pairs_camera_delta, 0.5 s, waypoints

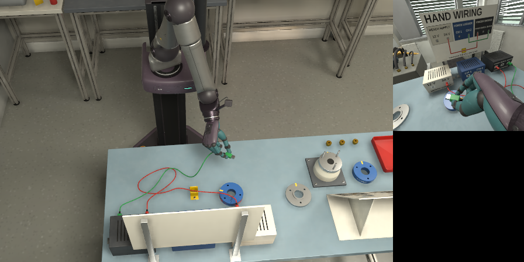R 115 86 1537, 58 71 40, -50 70 -51, 3, tips 16 34 125, 15 58 126, 7 45 63, -10 43 56, -22 41 51. Base. Camera 1471, 1 -59 -81

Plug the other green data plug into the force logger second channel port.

position x=-123 y=-12 z=-6 rotation rx=-1.0 ry=+16.0 rz=+19.7 grip=-3 thumb thumb_x=+3 thumb_y=+27 thumb_z=-12 index index_x=+5 index_y=-27 index_z=-13 middle middle_x=+0 middle_y=-1 middle_z=+1 ring ring_x=+0 ring_y=+0 ring_z=+0 little little_x=+0 little_y=+1 little_z=+0 | base forward=+0 left=+0 turn_left=+0.0
